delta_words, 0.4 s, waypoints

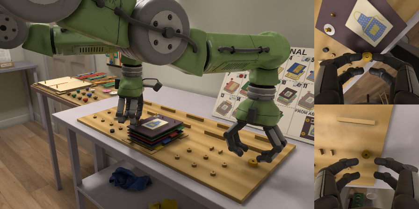R 225 339 567, -6 100 -7, 79 0 -61, 32, tips 18 -24 131, 18 24 131, -18 24 130, -18 -23 131. L -90 317 750, -8 100 1, -16 0 -99, 19, tips 19 18 131, 18 -17 130, -18 -13 130, -18 14 130. Base. Camera 1183, -1 33 94, 100 2 0

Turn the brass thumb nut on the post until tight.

R right 0 open 1t500500500i500500500m500500500r500500500 L right 5 away 11 cw 40 close 16t500497498i500506498m500504498r500496498 B500500500
